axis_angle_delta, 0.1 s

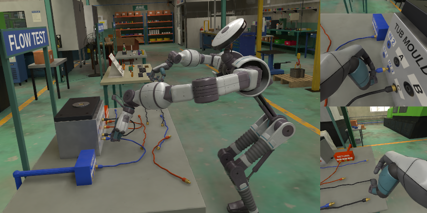R 600 -405 199, 23 50 -84, 91 -42 0, 10, tips 24 37 133, 26 80 135, 9 54 93. L 907 335 50, 52 -23 -82, 5 -95 30, 0, tips 24 -45 134, 28 -64 135, 9 -56 79. Base. Camera 756 1872 667, -7 -96 -28, -99 9 -5

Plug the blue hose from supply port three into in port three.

right position: 0.0 0.0 0.0; gripper: 1.0; thumb: 0.0 0.0 -0.1; index: 0.0 0.0 0.0; middle: 0.0 0.0 0.1
left position: 0.5 0.0 0.0; rotation: -0.03 -0.99 0.16 0.1; gripper: 0.0; thumb: 0.2 -1.8 -1.0; index: 0.3 1.4 -0.9; middle: 0.0 0.0 0.0
base: 0.0 0.0 0.0
